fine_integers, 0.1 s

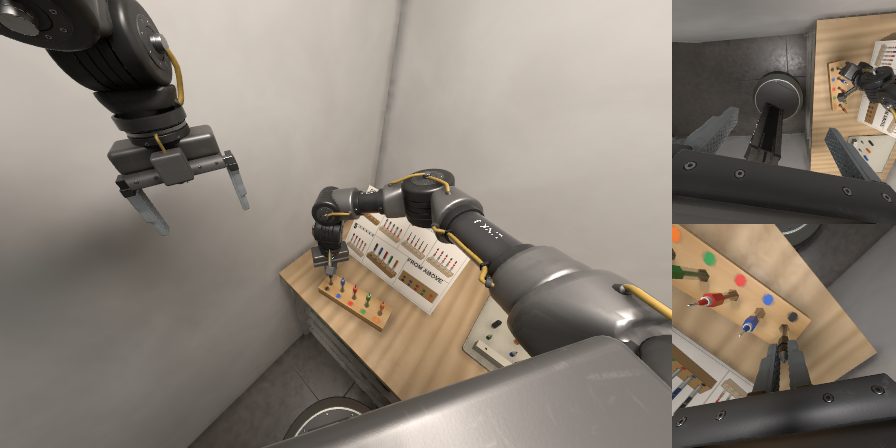R 536 -104 122, -1 0 -100, 0 100 0, 12. L 430 119 543, -8 -2 -100, 25 -97 0, 110. Base. Camera 128 -20 788, 67 -17 -72, -24 -97 0
53617,-10362,12222,-15,-31334,-2,1152,43033,11905,54291,31044,3902,-1352,11000,0,0,0

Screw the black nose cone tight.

53622,-10366,12205,-7810,-30382,-29,829,43057,11916,54276,31047,3902,-1355,11000,-1,-9,-2
